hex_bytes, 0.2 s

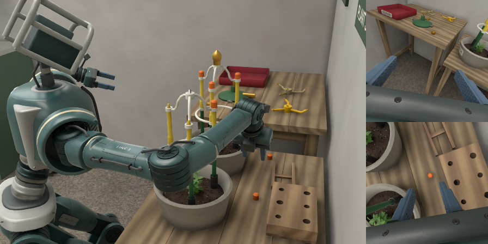R 201 568 967, 17 89 41, 91 1 -41, 46. L -341 506 1542, 92 35 18, 16 9 -98, 110. Base. Camera 776, -2 42 91, 100 4 0

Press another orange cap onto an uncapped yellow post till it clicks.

739821A2D88583C6C8953800800800800800800000800800800
